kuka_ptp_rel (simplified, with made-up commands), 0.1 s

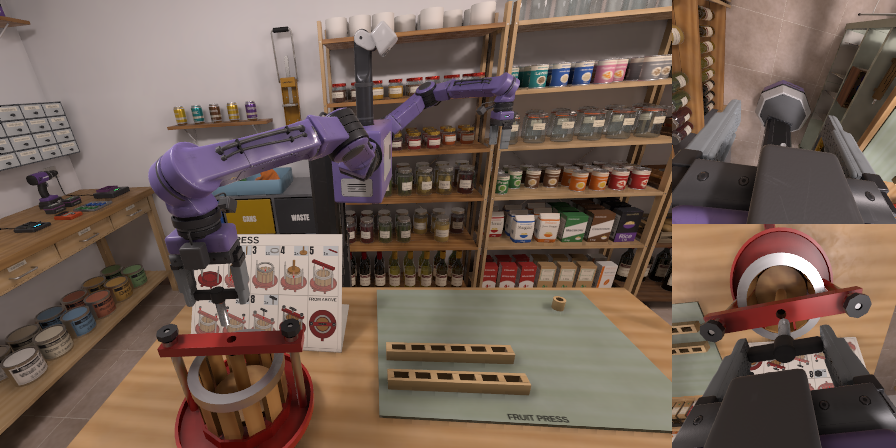R joints 159 61 -126 51 83 -104 -13, -61 -809 314, 0 0 -100, -97 -25 0, 79. L joints 131 38 59 86 -24 -110 87, 540 216 370, 1 0 -100, 22 -98 0, 94. Torso joints 835. Base. Camera 271 -1178 625, -27 88 -40, 96 26 -7

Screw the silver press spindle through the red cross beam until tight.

R: PTP_REL {A1 -2.24, A2 1.06, A3 0.85, A4 0.52, A5 1.60, A6 0.64, A7 -0.91}
R: GRIP(69.4)
L: PTP_REL {A1 0.05, A2 -0.05, A3 0.00, A4 -0.02, A5 0.07, A6 -0.05, A7 0.05}
